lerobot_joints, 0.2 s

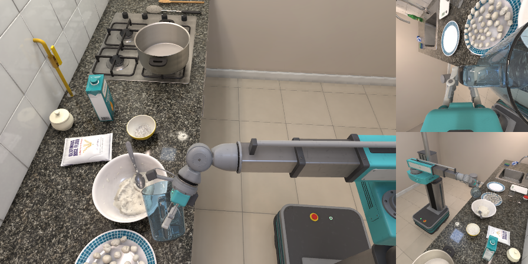R joints -93 128 120 50 -64 -9, -130 805 223, -71 40 -58, 68 17 -71, 10. Torso joints 736. Camera -341 714 940, 58 3 -82, 6 -100 1
{"j1.pos": -93.2, "j2.pos": 127.8, "j3.pos": 120.2, "j4.pos": 49.9, "j5.pos": -63.8, "j6.pos": -8.7, "grip.pos": 14, "t1.pos": 735.9}

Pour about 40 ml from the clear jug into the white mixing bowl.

{"j1.pos": -93.8, "j2.pos": 143.0, "j3.pos": 135.4, "j4.pos": 52.8, "j5.pos": -64.5, "j6.pos": -8.5, "grip.pos": 0, "t1.pos": 736.0}
